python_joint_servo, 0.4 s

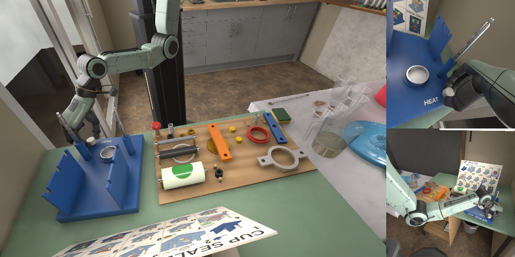R joints 75 10 92 1 -64 -2, 252 -544 842, 0 0 -100, 29 -96 0, 21, tips 19 34 148, 31 74 150, 8 74 150, -13 51 67. Torso joints 720. Camera 851 -519 1328, -57 44 -69, 62 79 -1
arm.servo_j([1.307, 0.171, 1.598, 0.022, -1.119, -0.030])
arm.gripper.move(0.021)
arm.move_thumb(0.019, 0.034, 0.148)
arm.move_index(0.031, 0.074, 0.150)
arm.move_middle(0.008, 0.074, 0.150)
arm.move_ring(-0.013, 0.051, 0.067)
torso.move(0.720)

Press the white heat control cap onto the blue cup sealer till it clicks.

arm.servo_j([1.304, 0.168, 1.598, 0.019, -1.120, -0.027])
arm.gripper.move(0.006)
arm.move_thumb(0.022, 0.053, 0.143)
arm.move_index(0.029, 0.065, 0.147)
arm.move_middle(0.008, 0.066, 0.147)
